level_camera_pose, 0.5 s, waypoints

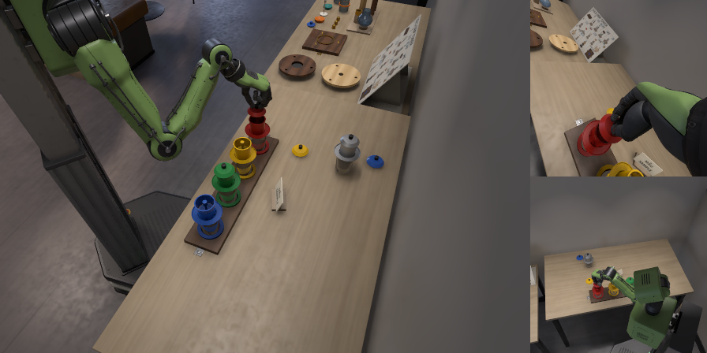R -29 695 871, 0 100 0, 98 0 19, 5, tips 15 36 124, 24 54 125, 6 57 125, -10 43 56. Base. Camera 900, 0 77 64, 100 0 0
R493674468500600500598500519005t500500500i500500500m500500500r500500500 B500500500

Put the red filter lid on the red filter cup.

R493681468500600500598500520000t500506498i499499500m500495498
